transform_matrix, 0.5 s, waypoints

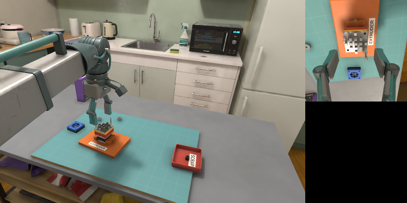R 724 34 918, 0 0 -100, -99 13 0, 63. Camera 258 -292 1271, 85 26 -47, 31 -95 4
matrix: -0.128 -0.992 0.000 0.724 -0.992 0.128 0.002 0.034 -0.002 0.000 -1.000 0.918; gripper: 0.063

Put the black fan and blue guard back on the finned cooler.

matrix: -0.128 -0.992 -0.002 0.751 -0.992 0.128 0.003 0.159 -0.003 0.003 -1.000 0.891
